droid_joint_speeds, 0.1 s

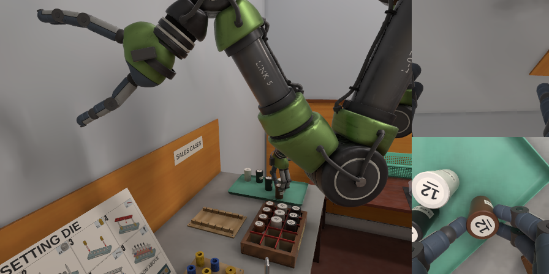R joints 13 -11 88 -29 -46 -133, 414 -334 63, 0 0 -100, -71 71 0, 27, tips 0 -22 145, 12 23 146, -12 23 146. L joints 27 14 137 0 -108 0, 559 468 601, 88 46 -13, -11 -6 -99, 126, tips 0 75 145, 12 -74 147, -12 -74 147. Torso joints 813. Base. Camera 201 748 604, 44 -86 -28, -90 -44 -6

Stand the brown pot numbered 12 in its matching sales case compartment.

[-0.02, -0.10, 0.50, 0.15, -0.36, -0.22, 0.90, 0.000, 0.000, 0.000, 0.000, 0.000, 0.000, 0.000, 0.000, 0.000, 0.00, 0.00, 0.00, 0.00, 0.00, 0.00, 0.00, 0.000, 0.000, 0.000, 0.000, 0.000, 0.000, 0.000, 0.000, 0.000, 0.000, 0.000, 0.000, 0.00]
